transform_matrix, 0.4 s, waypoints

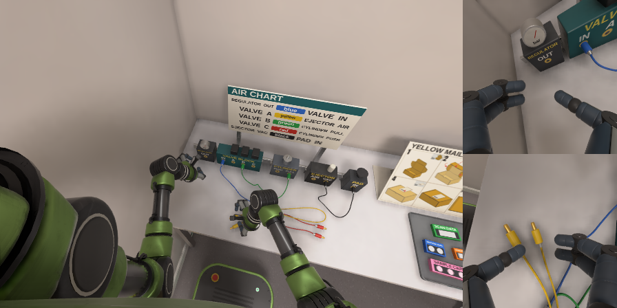R 377 55 32, 24 44 -86, 89 24 38, 40, tips 0 -29 129, 12 28 130, -12 28 131. L 536 298 114, 70 12 -70, -31 -84 -44, 40, tips 0 29 130, 12 -28 130, -12 -28 131. Base. Camera 101 18 964, 52 13 -84, 24 -97 0
right matrix: -0.376 0.894 0.244 0.377 0.863 0.242 0.443 0.055 0.337 0.377 -0.863 0.032; gripper: 0.040; thumb: 0.000 -0.029 0.129; index: 0.012 0.028 0.130; middle: -0.012 0.028 0.131
left matrix: 0.644 -0.307 0.701 0.536 -0.527 -0.842 0.116 0.298 0.555 -0.444 -0.704 0.114; gripper: 0.040; thumb: 0.000 0.029 0.130; index: 0.012 -0.028 0.130; middle: -0.012 -0.028 0.131
base: 0.000 0.000 0.000

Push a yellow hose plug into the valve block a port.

right matrix: -0.373 0.903 0.212 0.376 0.861 0.252 0.441 0.056 0.345 0.347 -0.872 0.031; gripper: 0.041; thumb: 0.000 -0.029 0.130; index: 0.012 0.028 0.131
left matrix: 0.653 -0.301 0.695 0.536 -0.514 -0.850 0.116 0.298 0.555 -0.433 -0.710 0.115; gripper: 0.041; thumb: 0.000 0.030 0.129; index: 0.012 -0.028 0.131
base: 0.000 -0.001 0.000
